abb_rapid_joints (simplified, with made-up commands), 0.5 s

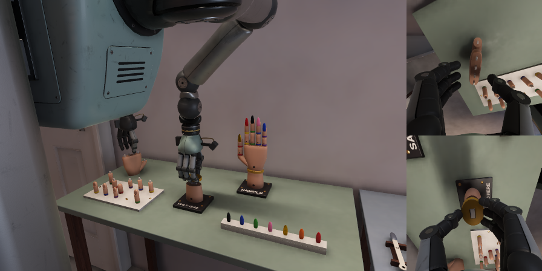R joints 96 2 -129 96 -50 3 3, 451 -1 106, -2 1 -100, -100 2 2, 37, tips 0 -31 144, 23 17 146, 0 24 146, -23 19 146. L joints 97 42 -131 80 -55 9 -165, 573 374 127, 1 3 -100, -42 -91 -3, 51, tips 0 35 145, 23 -34 146, 0 -34 147, -23 -33 147. Torso joints 844. Base. Camera -251 -394 473, 86 43 -27, 43 -90 -5
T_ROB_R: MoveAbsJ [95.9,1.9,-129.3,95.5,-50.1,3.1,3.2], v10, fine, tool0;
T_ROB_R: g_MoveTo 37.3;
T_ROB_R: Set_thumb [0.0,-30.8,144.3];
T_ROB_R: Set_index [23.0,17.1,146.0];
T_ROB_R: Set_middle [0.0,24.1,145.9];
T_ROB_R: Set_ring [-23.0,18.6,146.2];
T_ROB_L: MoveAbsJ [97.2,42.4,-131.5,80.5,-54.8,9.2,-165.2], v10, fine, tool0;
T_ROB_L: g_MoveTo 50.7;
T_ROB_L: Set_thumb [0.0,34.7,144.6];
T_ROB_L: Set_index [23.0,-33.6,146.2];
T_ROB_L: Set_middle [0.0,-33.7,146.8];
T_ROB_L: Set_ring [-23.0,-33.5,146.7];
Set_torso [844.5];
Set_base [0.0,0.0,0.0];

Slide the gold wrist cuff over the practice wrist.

T_ROB_R: MoveAbsJ [90.3,2.1,-128.3,91.3,-51.4,0.4,-0.2], v50, fine, tool0;
T_ROB_R: g_MoveTo 22.5;
T_ROB_R: Set_thumb [0.0,7.1,127.4];
T_ROB_R: Set_index [23.0,-2.9,138.0];
T_ROB_R: Set_middle [0.0,3.2,138.0];
T_ROB_R: Set_ring [-23.0,-3.4,137.2];
T_ROB_L: MoveAbsJ [96.7,42.1,-131.5,79.9,-54.5,9.3,-165.3], v10, fine, tool0;
T_ROB_L: g_MoveTo 50.6;
T_ROB_L: Set_thumb [0.0,35.1,144.7];
T_ROB_L: Set_index [23.0,-33.9,146.3];
T_ROB_L: Set_middle [0.0,-33.0,146.1];
T_ROB_L: Set_ring [-23.0,-34.0,145.9];
Set_torso [847.0];
